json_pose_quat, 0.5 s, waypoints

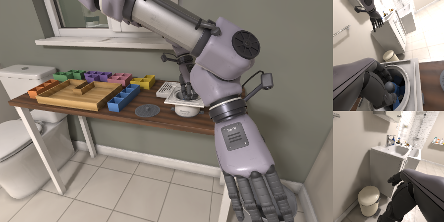R 605 -69 133, 41 15 -90, 35 -94 0, 96, tips 15 -12 123, 26 105 124, 5 106 125, -16 106 122, -40 102 103. L 301 328 66, -2 0 -100, -74 68 1, 31, tips 15 -24 124, 23 -70 125, 5 -70 125, -11 -40 66, -27 -37 59. Base. Camera 553 -344 427, -40 76 -51, 90 44 -3
{"right": {"position": [0.605, -0.069, 0.133], "rotation": [0.040, -0.960, -0.171, -0.219], "gripper": 0.096, "thumb": [0.015, -0.012, 0.123], "index": [0.026, 0.105, 0.124], "middle": [0.005, 0.106, 0.125], "ring": [-0.016, 0.106, 0.122], "little": [-0.040, 0.102, 0.103]}, "left": {"position": [0.301, 0.328, 0.066], "rotation": [0.010, 0.402, -0.916, -0.004], "gripper": 0.031, "thumb": [0.015, -0.024, 0.124], "index": [0.023, -0.070, 0.125], "middle": [0.005, -0.070, 0.125], "ring": [-0.011, -0.040, 0.066], "little": [-0.027, -0.037, 0.059]}, "base": [0.000, 0.000, 0.000]}

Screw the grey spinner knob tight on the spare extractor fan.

{"right": {"position": [0.606, -0.069, 0.133], "rotation": [0.039, -0.960, -0.171, -0.220]}, "left": {"position": [0.303, 0.328, 0.066], "rotation": [0.002, 0.741, -0.672, -0.002], "gripper": 0.032, "ring": [-0.012, -0.040, 0.066], "little": [-0.027, -0.038, 0.059]}}
